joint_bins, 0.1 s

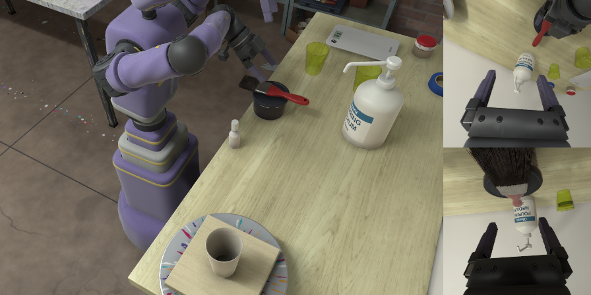R joints 131 5 -95 111 72 -90 107, 382 63 144, 74 0 -67, -1 100 0, 68. L joints 151 15 -88 61 117 -102 68, 388 24 338, 38 -17 -91, -18 95 -26, 68. Torso joints 230. Camera 626 -724 801, -27 57 -77, 90 43 0

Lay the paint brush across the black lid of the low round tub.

131 129 132 124 132 126 123 255 128 128 128 128 128 128 128 255 128
